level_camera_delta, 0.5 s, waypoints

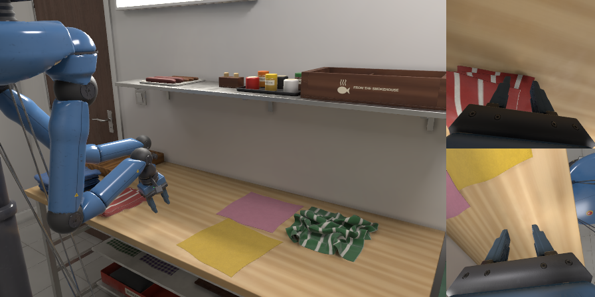R -251 617 1251, 18 94 29, -73 33 -60, 48. L -374 692 1580, 0 100 0, 85 0 -53, 43. Base. Camera 724, -1 30 95, 100 2 0

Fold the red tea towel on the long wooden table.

R499499500500500500500 L498518500500500500500 B500501500
